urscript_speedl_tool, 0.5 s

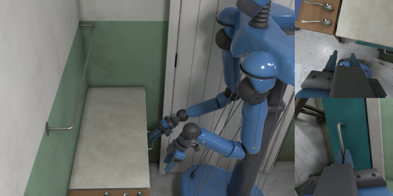R 52 1327 1321, -80 50 -32, -52 -85 -2, 10. L 115 1143 957, -41 91 -8, -7 6 100, 41. Base. Camera 2014, 1 62 79, 100 -2 0

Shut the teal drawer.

speedl(in_tool([-0.012, 0.025, 0.040, -0.07, 0.00, -0.02]), a=5) # right
rq_move(238) # right
speedl(in_tool([0.000, 0.000, 0.000, 0.00, 0.00, 0.00]), a=5) # left
rq_move(144) # left
set_base([0.000, 0.000, 0.000])
